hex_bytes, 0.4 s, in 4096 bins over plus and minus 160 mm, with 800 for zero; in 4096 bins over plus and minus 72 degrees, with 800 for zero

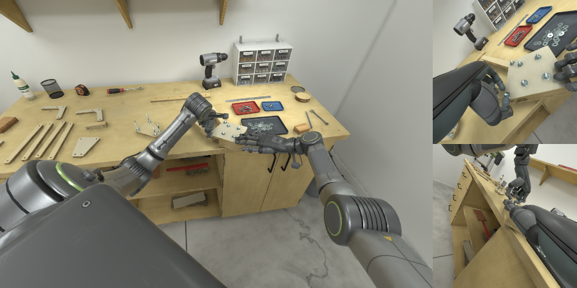R 176 634 565, -33 92 20, -80 -38 47, 27, tips 66 123 89, 30 164 123, 5 172 131, -20 166 123, -47 145 104. L -27 583 672, 1 100 0, -14 0 -99, 9, tips 21 -37 128, 21 -75 130, 7 -52 88, -12 -48 79, -25 -47 71. Camera 1545, 0 70 72, 100 0 0

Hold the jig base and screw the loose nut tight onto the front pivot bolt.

8007FF800800800800E3B8008008008008008007EC8097FD8008008008008008007FE81D80F808808546EBC800800800800800800800800800800800800800800800
